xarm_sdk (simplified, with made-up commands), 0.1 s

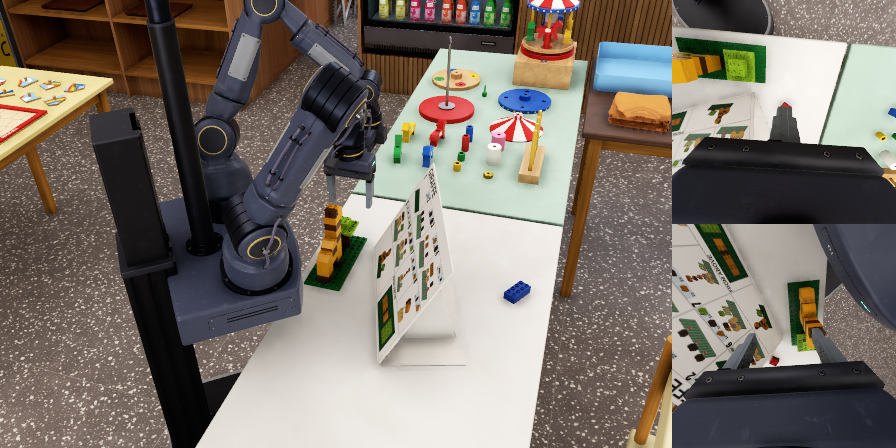R 318 -51 243, -1 1 -100, -77 64 1, 80. L 438 133 205, 0 0 -100, 64 77 0, 0. Base. Camera -112 -1300 1118, 24 78 -58, 94 -33 -5
right.set_servo_cartesian([318.2, -51.1, 242.7, 179.4, 0.1, -129.8])
right.set_gripper_position(615)
left.set_servo_cartesian([437.7, 132.9, 204.5, 180.0, 0.1, 140.3])
left.set_gripper_position(0)
base.move(0.0, 0.0, 0.0)

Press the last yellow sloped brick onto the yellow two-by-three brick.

right.set_servo_cartesian([322.6, -72.3, 251.2, 179.6, -0.1, -129.8])
left.set_servo_cartesian([437.9, 133.0, 204.4, 179.9, 0.1, 140.3])
